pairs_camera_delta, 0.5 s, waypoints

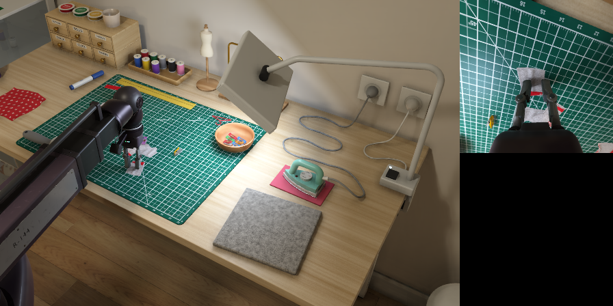R -270 30 1381, -4 85 52, -98 -13 14, 17. Camera 943, 0 -76 -65

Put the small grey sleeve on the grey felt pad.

position x=-1 y=+2 z=+1 rotation rx=+4.8 ry=+0.5 rz=-0.6 grip=-17
